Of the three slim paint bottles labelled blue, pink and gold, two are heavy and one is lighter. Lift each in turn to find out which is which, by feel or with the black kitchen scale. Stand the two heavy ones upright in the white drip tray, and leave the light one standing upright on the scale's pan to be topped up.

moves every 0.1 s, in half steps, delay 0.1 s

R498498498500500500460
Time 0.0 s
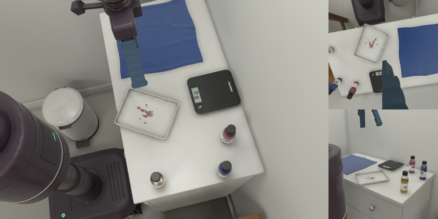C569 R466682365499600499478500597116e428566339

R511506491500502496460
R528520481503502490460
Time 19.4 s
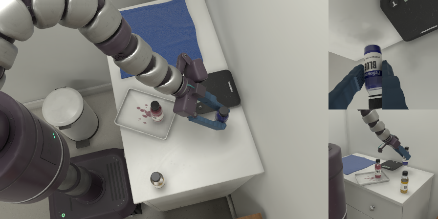C569 R534735341570569484521501598039e450628361

R511494606502492498500
R499510607502490500500
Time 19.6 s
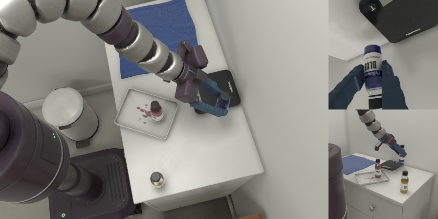C569 R536734350571569486520500598039e451627363

R496518598500492500500
R499526578500494498500
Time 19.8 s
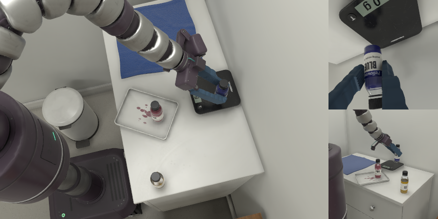C569 R535737361571570488517500599039e452628367

R498536552500494498500
R498538530
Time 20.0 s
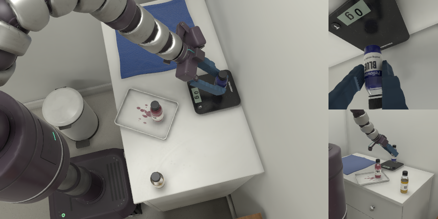C569 R535740369571569488516501599039e453631371

R500528514
R498514502
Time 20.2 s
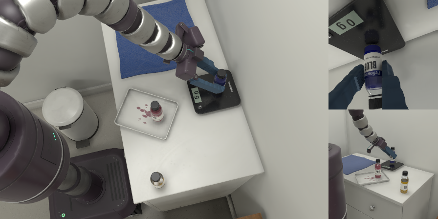C569 R535745372572569489514501599039e453636373

hold
R499498494
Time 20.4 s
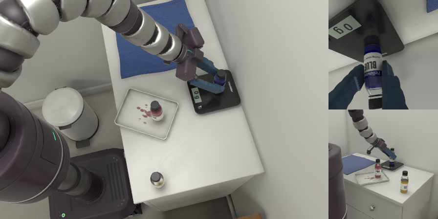C569 R535746373572569490513500599039e453638374

hold
R498498496500500500523
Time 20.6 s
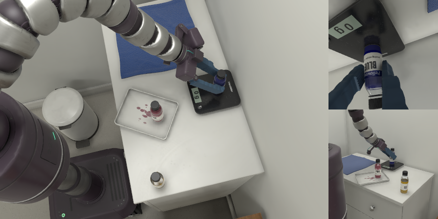C569 R535746372572569490514500599039e454638373

R498498498
R498498500
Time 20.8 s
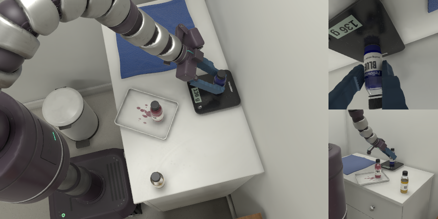C569 R535746372572569490513500599045e454638373

hold
R498496500
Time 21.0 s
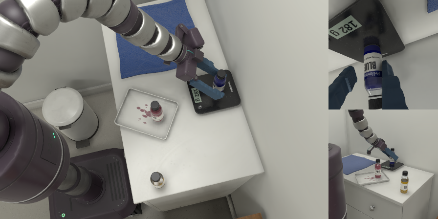C569 R535747373572569490514500599062e454638373

hold
hold
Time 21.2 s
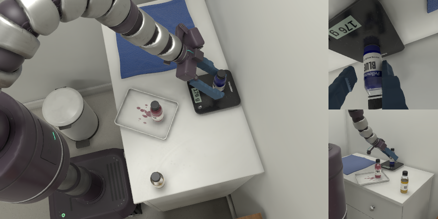C569 R535746373572569490514500599062e454638374

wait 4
R498496496
hold
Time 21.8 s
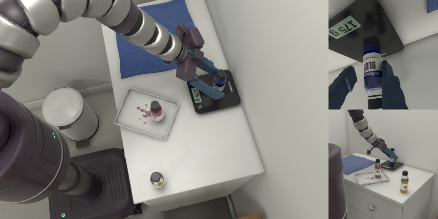C569 R535746373572569490514500599062e454638373

hold
hold
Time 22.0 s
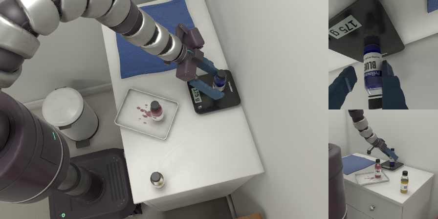C569 R535746373572569490514500599062e454638373

R498498498502500500460
R498496498502500500460
R498496498500500500460
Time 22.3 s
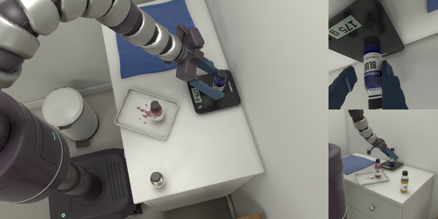C569 R535747373572569490514500599062e454638373

hold
hold
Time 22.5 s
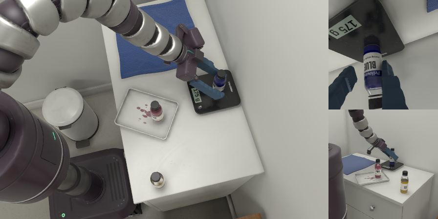C569 R535746373572569490513500599062e454638373

hold
R498496498500500500460
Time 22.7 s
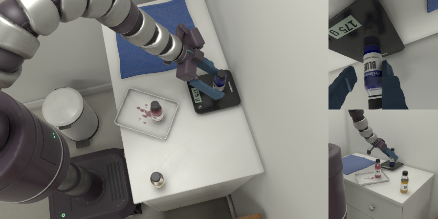C569 R535746373572569490514500599059e454638373

R498496498500500500460
R498496498500500500490
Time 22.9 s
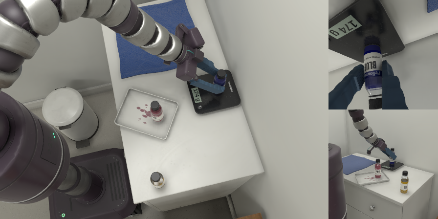C569 R535746373572569490514500599039e454638373

R498496498500500500490
R498490498500500500490
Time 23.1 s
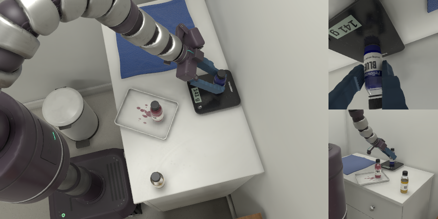C569 R535746373571569490514500599039e454638373

R498476498
R498460498
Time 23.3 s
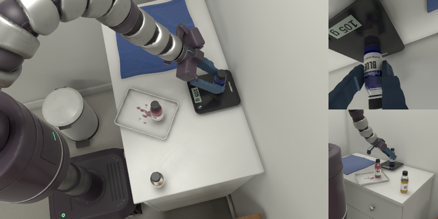C569 R536745373571569490514500599039e454636373

R498446498
R498450498
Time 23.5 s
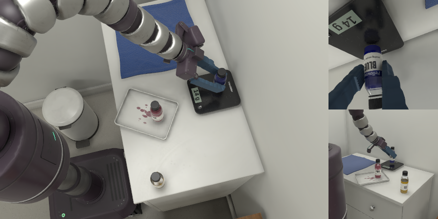C569 R535743372572569490513500599039e453634373

R498470498
hold
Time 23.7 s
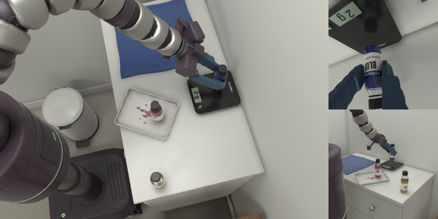C569 R535736372571569490513500599039e452628373

R498496500
hold
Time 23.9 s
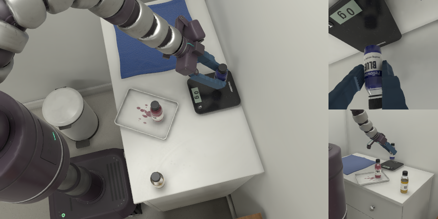C569 R535737372571569490514500599039e452629373

R484492502500502498500
R454488511500504500500
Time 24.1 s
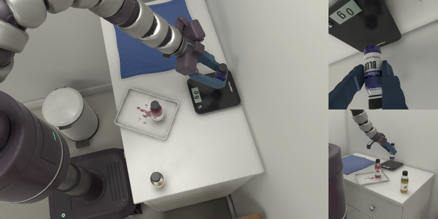C569 R535736373571569490514500599039e452629373

R427486517500508500500
R411488521500512500500
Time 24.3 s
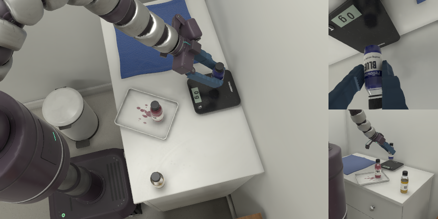C569 R531736374572569490514500599039e448628376

R402490526500514500500e429488558
R401492522498514502500e427488558
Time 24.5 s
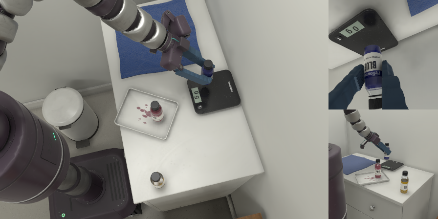C569 R522735377572569488518499598039e441626381

R398494514498516502500
R395494505500516502500
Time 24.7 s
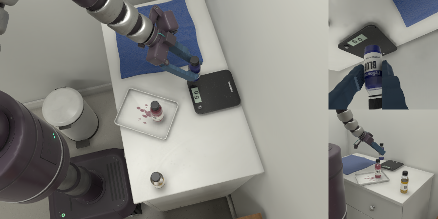C569 R512734379571569484523499597039e432625387

R396498492498516502500
R398500476498516502500
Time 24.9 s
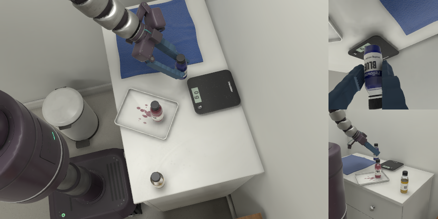C569 R501733380570569481528499596039e424623392

R400502460498516502500
R408502447498516502500
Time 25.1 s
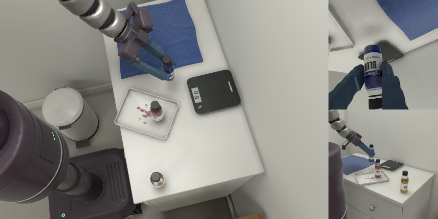C569 R487734377569569477533499594039e412623395

R413506437498516502500
R419508436498516502500
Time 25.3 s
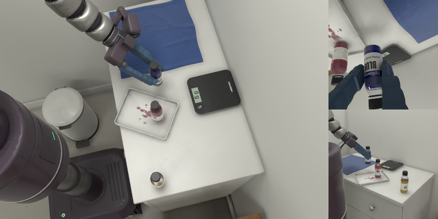C569 R480734373568569474537499593039e408623396

R424518432498516502500
R431528437498514502500
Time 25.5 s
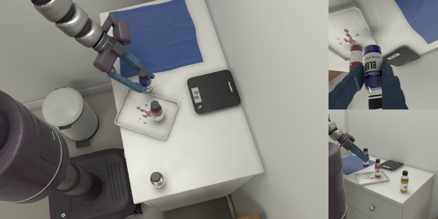C569 R471735366566569471541499591039e401624397

R444538447498512502500
R458542461500508502500
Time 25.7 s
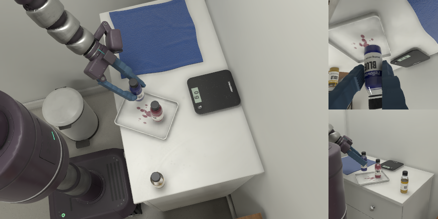C569 R464738360565569467545499589039e395629398

R475542477500506502500
R486536486
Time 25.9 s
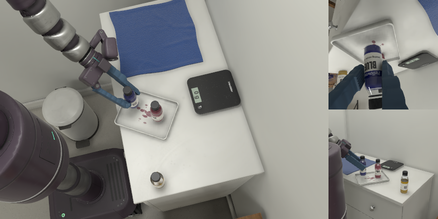C569 R459744355564568465548500587039e391638400

R493522493e468534500
hold
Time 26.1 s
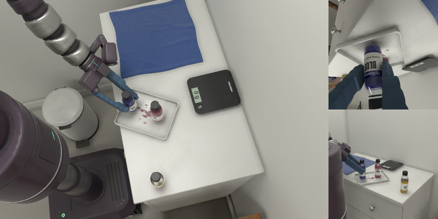C569 R458748354563568464550500587039e391639400

hold
hold
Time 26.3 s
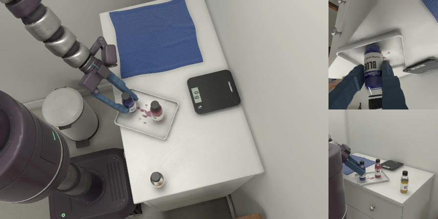C569 R458749354563569464549500587039e386642400

R498498498
hold
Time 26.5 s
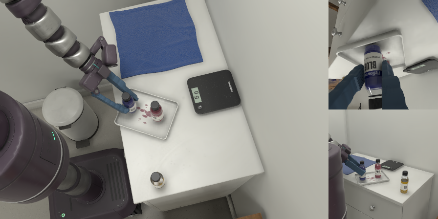C569 R458749354563569464549500587039e387642400

R498498498500500500523
R500498498
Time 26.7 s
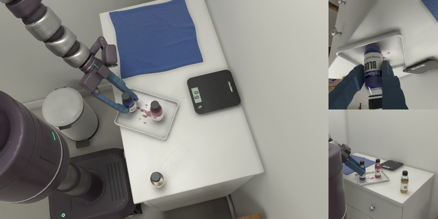C569 R458749354563569464549500587039e387642400

R502498500
R500496500
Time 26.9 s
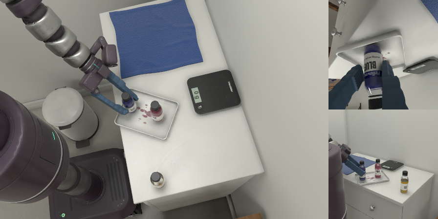C569 R458749354563569464549500587052e388642400

hold
hold
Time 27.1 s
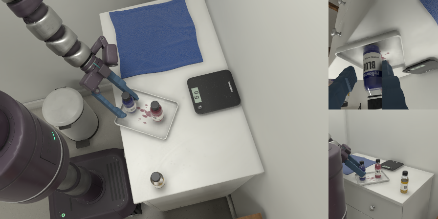C569 R458749355563569464549500587062e388641400

hold
hold
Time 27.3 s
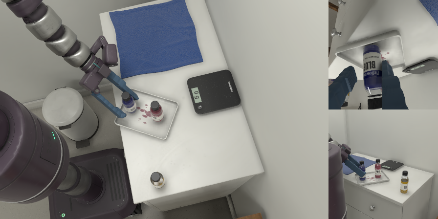C569 R458749355563569464549500587062e388641400

hold
R498472500
R498446504
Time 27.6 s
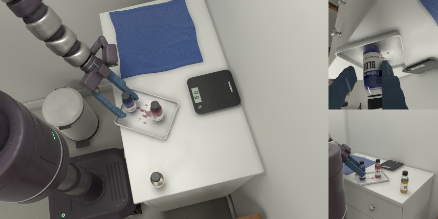C569 R458747355563569464549500587062e388639400

R495422505
R497408508500502500500
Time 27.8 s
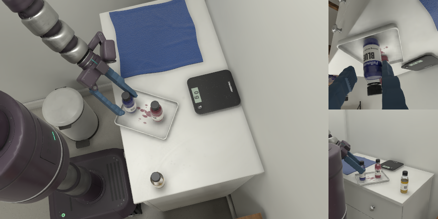C569 R458739355563569465549500587062e388630398

R500400502500510500500
R501406488500516500500e567386450
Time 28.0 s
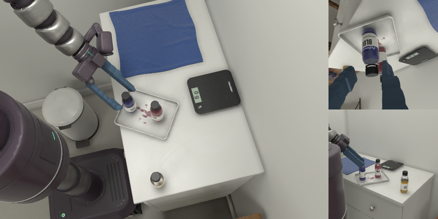C569 R458731356562570465550500587062e390624396

R512428453500520500500e561420447
R525454424498522500500e558454451
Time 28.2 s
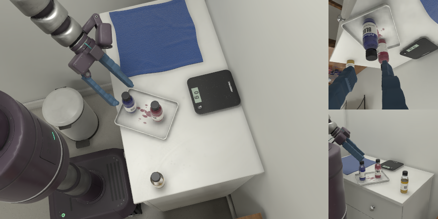C569 R458722354559571462555499583062e398610390

R531478407498522502500e562482455
R534494403500524500500e566496458
